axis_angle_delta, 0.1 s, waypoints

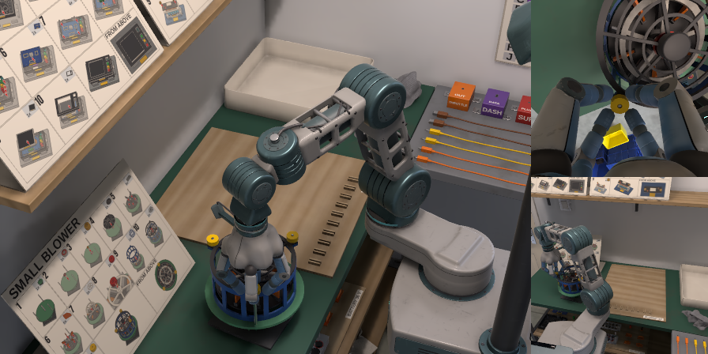R 405 267 1039, 0 -1 -100, -95 -31 0, 29, tips 0 -24 157, 24 0 157, 0 24 157, -23 0 157. Base. Camera -26 1258 2218, 29 -71 -64, -93 -36 -2

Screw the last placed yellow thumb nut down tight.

position: 0.1 -0.1 0.0; rotation: 0.00 0.00 1.00 15.1; gripper: 2.4; thumb: 0.0 0.3 0.0; index: -0.3 0.0 0.0; middle: 0.0 -0.3 0.0; ring: 0.4 0.0 0.0
base: 0.0 0.0 0.0
